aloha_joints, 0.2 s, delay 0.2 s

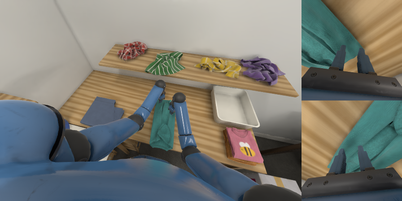R joints -20 17 93 -2 -103 -32, 535 -61 843, 13 0 -99, -78 62 -10, 32. L joints -15 32 66 -2 -91 -35, 635 72 826, 13 -1 -99, 75 65 10, 32. Torso joints 661. Base. Camera 100 17 1576, 56 14 -82, 24 -97 0
[-0.264, 0.562, 1.156, -0.028, -1.588, -0.603, 0.34, -0.346, 0.300, 1.625, -0.040, -1.805, -0.566, 0.34, 0.661, 0.000, 0.000, 0.000]

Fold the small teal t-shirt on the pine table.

[-0.259, 0.597, 1.093, -0.026, -1.592, -0.848, 0.38, -0.302, 0.446, 1.382, -0.025, -1.730, -0.862, 0.38, 0.661, 0.000, 0.000, 0.000]
